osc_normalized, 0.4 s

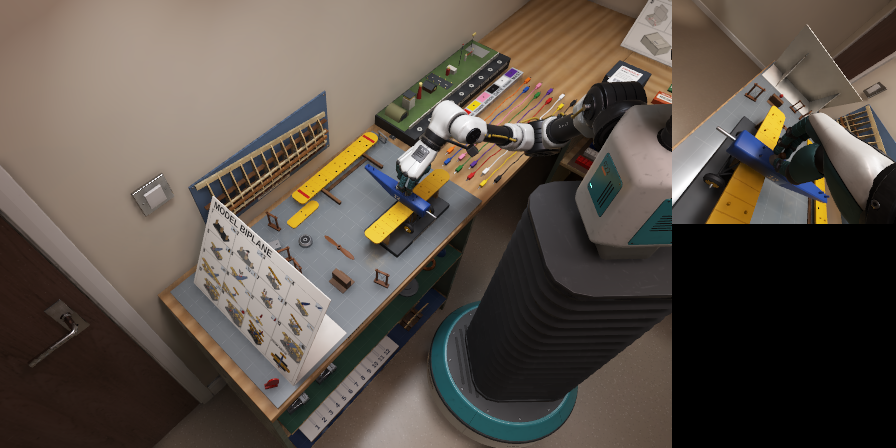R 415 -240 1009, 17 1 -98, 69 71 13, 3, tips 15 36 124, 24 54 125, 5 55 125, -10 43 56, -22 42 51. Base. Camera 583 605 2071, 3 -57 -82, -100 0 -4

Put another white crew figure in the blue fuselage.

[-0.005, -0.002, -0.060, 0.000, 0.000, 0.000, 1.00, 0.000, 0.000, 0.000, 0.000, 0.000, 0.000, 0.000, 0.000, 0.000, 0.000, 0.000, 0.000, 0.000, 0.000, 0.000, 0.000, 0.000, 0.000]
